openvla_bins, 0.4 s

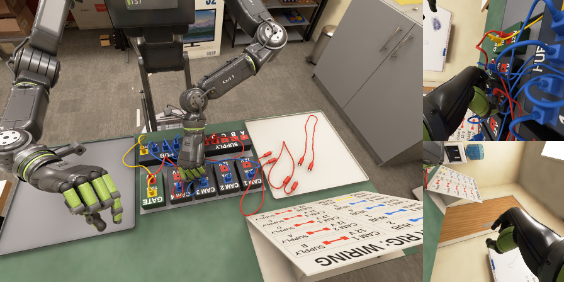R -184 141 353, 48 88 0, 83 -45 -33, 13, tips 15 27 124, 15 67 125, 6 43 74, -10 41 66, -22 39 59. L -40 98 616, 34 67 65, 43 -73 53, 11, tips 17 -28 107, 18 -66 108, 6 -43 74, -10 -40 66, -21 -39 59. Base. Camera 625, 5 -56 -82

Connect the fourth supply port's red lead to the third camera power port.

128 128 128 128 128 128 35 128 128 128 128 128 128 128 128 128 128 128 128 128 128 128 127 132 132 128 128 128 31 128 128 128 128 128 128 128 128 128 128 128 128 128 128 128 128 128 128
